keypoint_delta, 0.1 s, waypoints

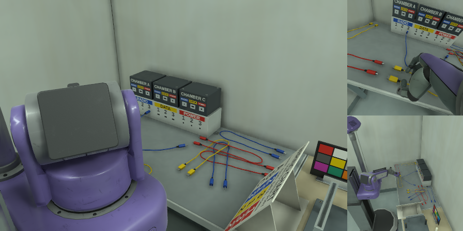R -306 618 940, -32 91 26, 69 3 73, 6, tips 17 30 104, 18 66 105, 7 37 86, -8 31 78, -18 32 70. Base. Camera 1423, -1 46 89, 100 2 0

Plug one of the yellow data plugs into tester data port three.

R500506500498497501491497496t499500501i500499500m500500500r500500500l500500501 B500500500
